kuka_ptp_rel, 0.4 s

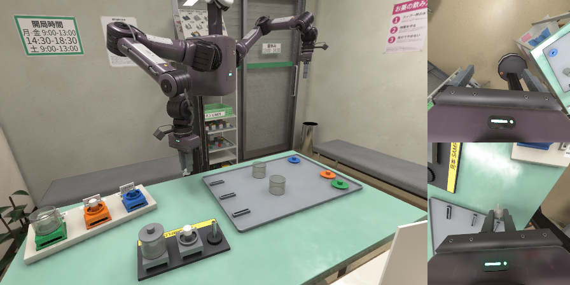R joints 71 136 -104 126 -60 -4 7, 122 -508 125, 0 0 -100, -94 33 0, 20. L joints 145 42 -137 99 -80 36 134, 483 284 376, 0 0 -100, 0 -100 0, 110. Torso joints 841. Base. Camera 465 -1060 452, -37 86 -35, 93 38 -5

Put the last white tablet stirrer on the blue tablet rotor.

R: PTP_REL {A1 -6.58, A2 6.94, A3 -1.78, A4 -9.41, A5 6.61, A6 9.05, A7 -5.95}
R: GRIP(11.2)
L: PTP_REL {A1 -0.11, A2 -0.12, A3 -0.02, A4 -0.19, A5 0.03, A6 0.05, A7 -0.07}
